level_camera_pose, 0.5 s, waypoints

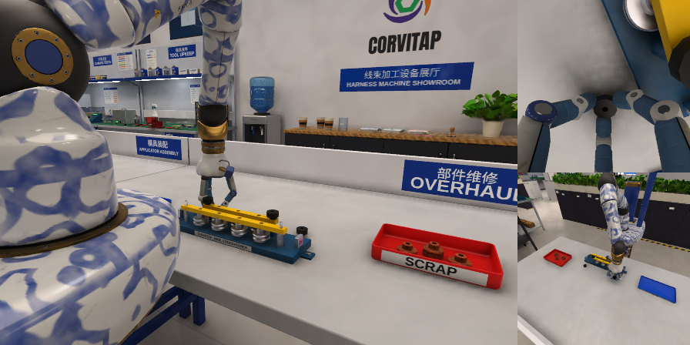R -115 272 775, 0 100 1, -100 0 -3, 21, tips 0 -18 147, 17 10 147, -16 9 147. Base. Camera 1111, 0 22 98, 100 0 0
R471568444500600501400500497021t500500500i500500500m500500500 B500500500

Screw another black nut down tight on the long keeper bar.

R471556441500600501414500450004t500515492i480488488m520490488
